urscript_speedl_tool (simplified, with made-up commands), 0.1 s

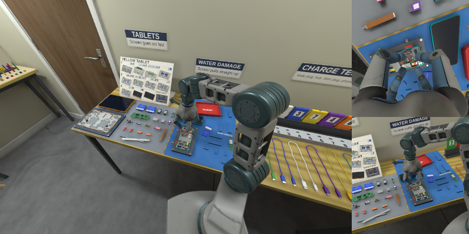R 57 557 477, 0 100 1, 99 0 17, 38, tips 0 -29 158, 29 0 158, 0 28 157, -29 0 157. Base. Camera 633, 0 72 70, 100 0 0

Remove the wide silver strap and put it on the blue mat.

speedl(in_tool([-0.135, -0.076, 0.051, 0.00, 0.00, -0.82]), a=5)
rq_move(195)
set_thumb([0.000, 0.000, 0.000])
set_index([0.000, 0.000, 0.000])
set_middle([0.000, 0.000, 0.000])
set_ring([0.000, 0.000, 0.000])
set_base([0.000, 0.000, 0.00])
